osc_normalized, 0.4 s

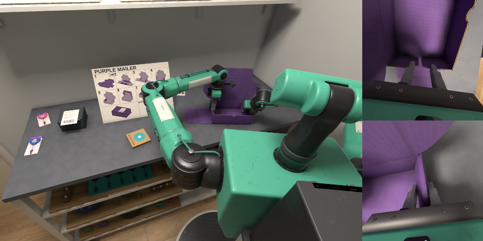R 662 -90 37, 53 9 -84, 10 -99 -4, 25. L 624 124 80, -7 -1 -100, -100 -3 7, 36. Base. Camera -259 271 747, 74 3 -67, 8 -100 4

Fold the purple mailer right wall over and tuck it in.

[0.000, 0.000, -0.032, 0.009, 0.003, -0.001, 0.69, -0.001, 0.003, 0.000, 0.000, 0.000, 0.000, 0.32, 0.000, 0.000, 0.000]
